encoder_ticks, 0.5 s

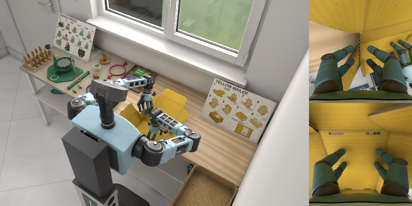R joints 67 25 -94 97 -113 79 76, 411 -45 17, 0 0 -100, -100 2 0, 69, tips 19 -43 131, 19 42 131, -19 42 131, -19 -43 131. L joints 77 7 -98 30 -69 95 -80, 522 114 68, -44 -17 -88, -14 -96 25, 30, tips 18 23 131, 19 -23 131, -19 -23 131, -19 23 131. Torso joints 681. Base. Camera -531 -607 1492, 59 36 -72, 55 -84 3
2807,2332,979,3157,761,2952,2918,69,19,-43,131,19,42,131,-19,42,131,-19,-43,131,2927,2125,933,2384,1264,3128,1140,30,18,23,131,19,-23,131,-19,-23,131,-19,23,131,681,0,0,2048

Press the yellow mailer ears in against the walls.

2802,2332,973,3153,753,2945,2917,72,19,-43,131,19,45,131,-19,39,131,-19,-42,132,2913,2094,928,2331,1257,3122,1113,30,18,23,131,19,-23,131,-19,-23,131,-19,24,131,680,0,0,2048
